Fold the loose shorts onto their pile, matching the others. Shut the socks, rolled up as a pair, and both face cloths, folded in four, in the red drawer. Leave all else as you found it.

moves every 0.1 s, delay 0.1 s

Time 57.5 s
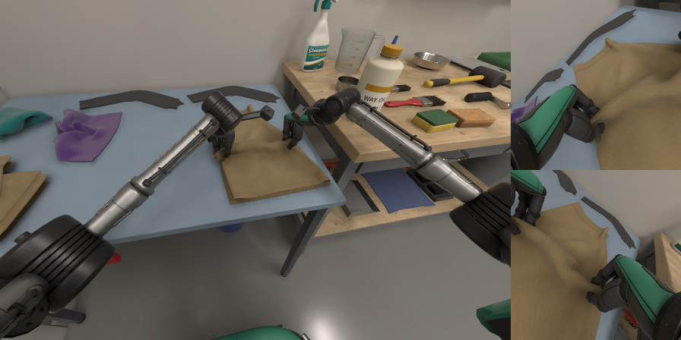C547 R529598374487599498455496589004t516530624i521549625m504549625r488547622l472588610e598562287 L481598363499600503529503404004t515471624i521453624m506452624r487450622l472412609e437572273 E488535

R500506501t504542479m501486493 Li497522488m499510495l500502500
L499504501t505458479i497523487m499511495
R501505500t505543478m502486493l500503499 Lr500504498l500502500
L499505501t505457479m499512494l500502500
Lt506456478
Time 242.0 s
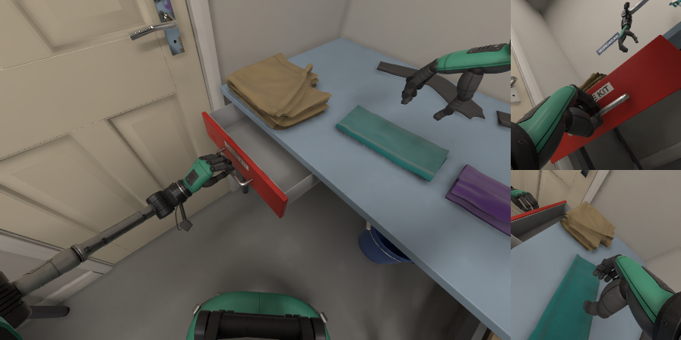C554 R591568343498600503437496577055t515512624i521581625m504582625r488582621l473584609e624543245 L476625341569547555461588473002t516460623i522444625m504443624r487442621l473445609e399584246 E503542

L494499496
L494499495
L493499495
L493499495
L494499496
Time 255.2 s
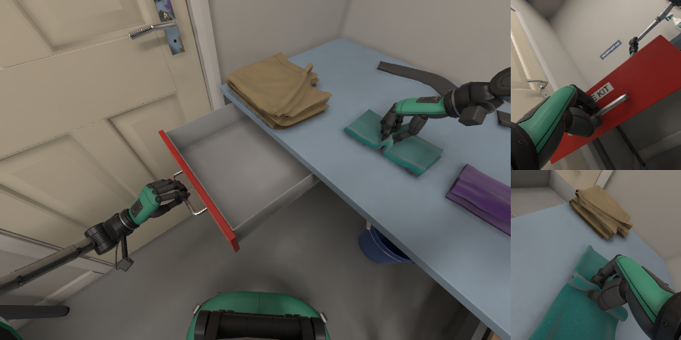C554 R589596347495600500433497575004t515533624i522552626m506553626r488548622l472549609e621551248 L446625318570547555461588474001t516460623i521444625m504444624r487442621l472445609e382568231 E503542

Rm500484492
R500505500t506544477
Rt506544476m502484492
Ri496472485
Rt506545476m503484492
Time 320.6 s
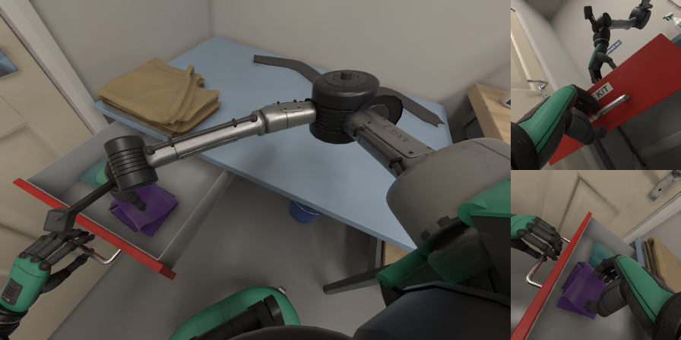C553 R437605303500600500415501553050t515514624i522580625m504580625r487579622l473582609e539544319 L411625283536547581478588459036t515479624i521428626m504428625r487427621l472426609e395568176 E475542

R503483500500499501500t500505500i499494500m500494500r500495500l500495500 L495497490
R506467501i499490500m500490500l500490500e508482505 L491493482500500501500
R509459501t500505500i500495500m500495500r500494500e510477505 L491490480
R512461502t500504500i500495500m500495500r500494500l500496500 L492489483501500501500
R514464503501499501500t500504500i500497500l500499500 L495488490501499500500
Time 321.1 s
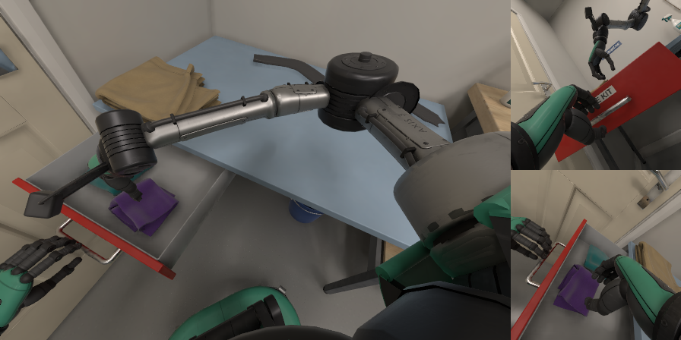C553 R441591303499600500415500552038t515520624i521572625m504572625r487572622l473572609e543537321 L408622276536547581477588459036t515479624i521428626m504428625r487427621l472426609e392561173 E475542

R517467504t500504500m500497500 L498489496501499499500
R522469504501500502500m500499500 L500488500501499498500
R526470505501500502500t501512497i500494499m500496499 L499487500501499498500
R530472506502500502500t500503500i500499500m500499500e533486499 L499486500501498499500
R532473507502500502500t500499500i500501500e536486497 L499486500502498499500
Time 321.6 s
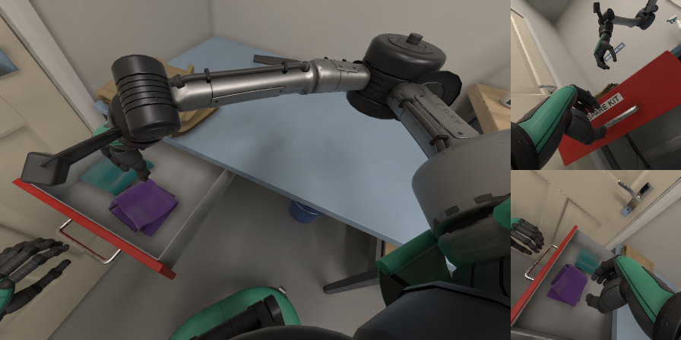C553 R452576306496600502414495552022t516529623i521566625m504568625r487570622l472572609e556531322 L407616275535545582480589460036t515479624i521428626m504428625r487427621l472426609e390556171 E475542

R534474507501500502500m500502500e540488495 L499486500502498498500
R536475508501500502500m500501500 L499485500
R537477509501500502500 L499485501501499498500
R536478509501500502500 L499484501501498498500
R535479509501500502500 L499484500502498498500
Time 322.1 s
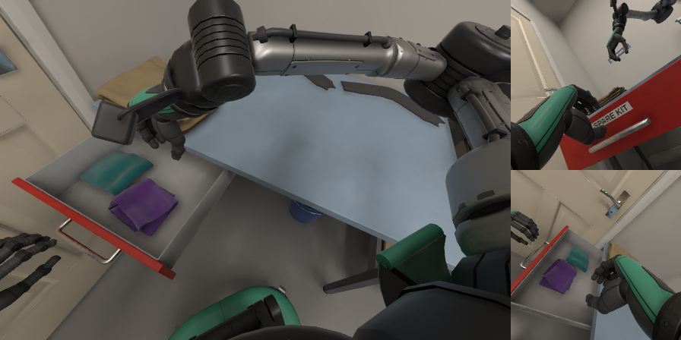C553 R469564310491600505415490552030t515524624i521569625m504569625r487570622l472572609e578526317 L406608275534542584484591461036t515479624i521428626m504428625r487427621l472426609e388549171 E475542

R535479509502500502500 L499484500502498499500
R535481509502500502500 L500485501502497499500
R535481509502499503500 L500484503503496499500
R535482510502499503500 L501483503503496499500
R536483511502499503500 L500482504503497499500
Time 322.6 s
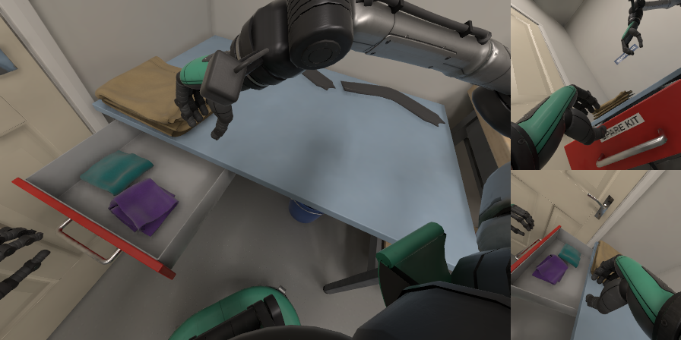C553 R487554315486599508415484550030t515524624i521569625m504569625r487570622l472572609e599526305 L406600276530538588488593464036t515479624i521428626m504428625r487427621l472426609e386542173 E475542

R536484511502500503500 L500482505502497499500
R536484511502500503500 L501482507503496499500
R537485511502499503500 L502482507503496499500
R538486512501499503500 L501482507503496499500
R538487513501500503500 L501481507502496499500
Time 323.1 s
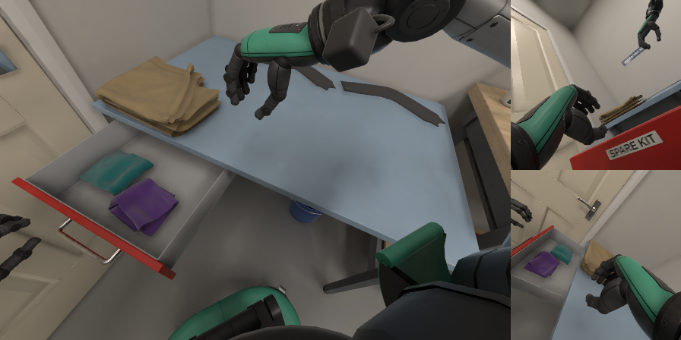C553 R505546321480597511416477549030t515524624i521569625m504569625r487570622l472572609e615527286 L406591279525533591491594468036t515479624i521428626m504428625r487427621l472426609e384535176 E475542

R536489512502500503500 L502481507502497499500
R524493508 L501488505502498500500
R510497503500500501500 L500495502
hold
hold
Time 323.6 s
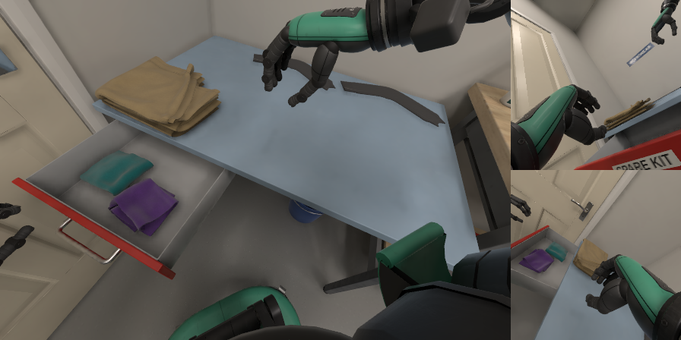C553 R514543324477596513417473548030t515524624i521569625m504569625r487570622l472572609e621528275 L406586281522531592493595470036t515479624i521428626m504428625r487427621l472426609e383532178 E475542

hold
hold
hold
L500500501
L500501503498500500500
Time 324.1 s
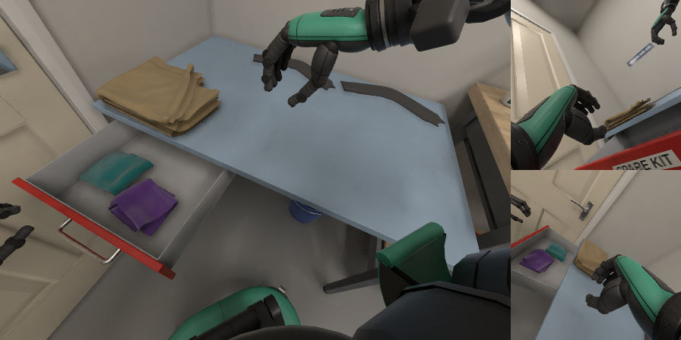C553 R514543324477596513417474549030t515524624i521569625m504569625r487570622l472572609e621528275 L406586281522531592493595470036t515479624i521428626m504428625r487427621l472426609e383532177 E475542

L499501507497500500500
L498502511495500500500
L498503514493500500500
L497504518492500500500
L497504521490500500500
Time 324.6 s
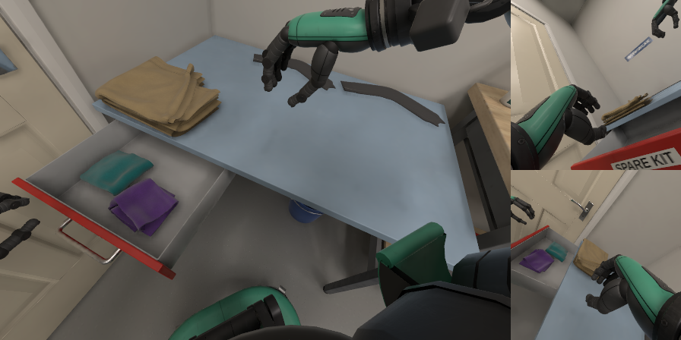C553 R514543324477596513417474549030t515524624i521569625m504569625r487570622l472572609e621528275 L406588287522540589493592461036t515479624i521428626m504428625r487427621l472426609e383534177 E475542

L496503524489499499500
L496503526487499499500e502511499
L496502528486499499500e501511503
L497500530485498499500e500513507
L498497531485498498500e499512508
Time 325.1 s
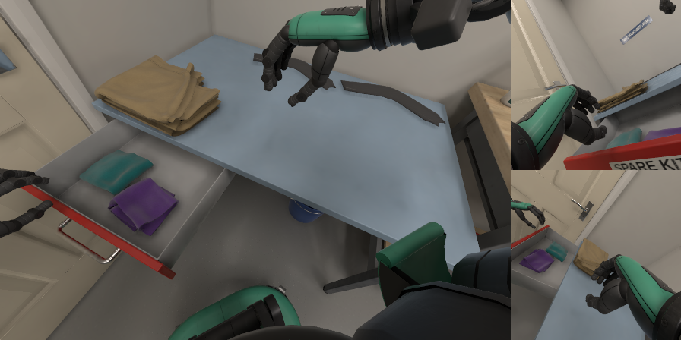C553 R514543324477596513417474548030t515524624i521569625m504569625r487570622l472572609e621528275 L403589300522558579495581442036t515479624i521428626m504428625r487427621l472426609e384541177 E475542

L499497530483498498500
L499492530483498499500
L500489528483497499500
L501486526483496499500
L501482523482496499500e497508523
